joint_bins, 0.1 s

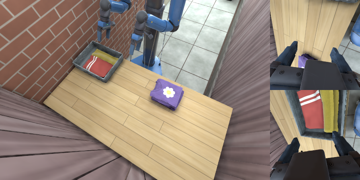R joints -5 -19 144 -2 -97 94, 382 -200 250, 47 0 -88, -88 0 -47, 94. L joints -34 -12 139 -15 -103 -63, 382 80 251, 47 -1 -88, -88 1 -47, 94. Torso joints 786. Base. Camera 938 417 977, -35 -23 -91, -49 87 -3

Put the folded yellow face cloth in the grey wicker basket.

done
